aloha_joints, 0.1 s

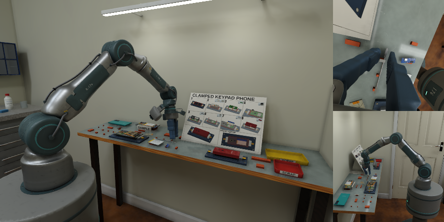R joints 17 42 85 -16 59 -97, 591 -230 33, -16 -20 -97, -99 3 16, 20. Torso joints 29. Base. Camera -331 -626 405, 88 42 -22, 43 -90 1
[0.292, 0.734, 1.485, -0.277, 1.034, -1.696, 0.23, 0.029, 0.000, 0.000, 0.000]

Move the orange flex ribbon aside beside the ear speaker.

[0.292, 0.730, 1.483, -0.276, 1.041, -1.698, 0.23, 0.029, 0.000, 0.000, 0.000]
